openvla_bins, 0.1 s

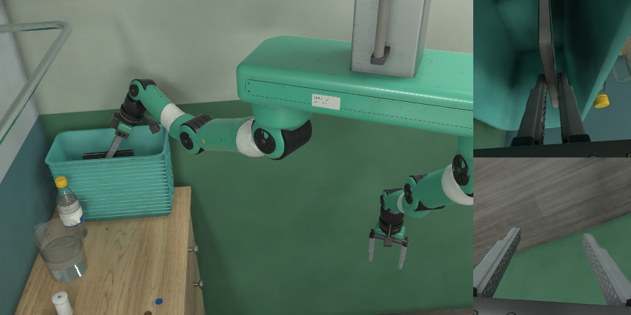R 464 321 1595, 6 83 56, -91 -19 37, 80. L -381 -9 1541, -49 73 47, 5 56 -83, 13. Base. Camera 1858, -6 -83 -56

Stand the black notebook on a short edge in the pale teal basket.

128 128 128 128 128 128 255 128 130 130 128 128 128 0 128 128 128
